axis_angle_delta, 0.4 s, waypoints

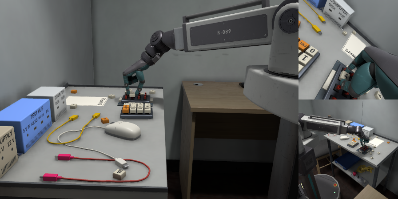R 373 -480 51, 0 0 -100, 94 -35 0, 3, tips 15 30 122, 16 63 122, 7 33 70, -8 28 65, -17 31 56. Base. Camera 622 562 350, -28 -91 -29, -96 29 2

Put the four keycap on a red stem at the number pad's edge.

position: 0.0 -0.1 -0.2; gripper: 0.7; thumb: 0.0 -0.3 -0.1; index: -0.1 0.4 0.0; middle: 0.0 0.0 0.0; ring: 0.0 0.0 -0.1; little: 0.0 0.0 0.0
base: 0.0 0.0 0.0
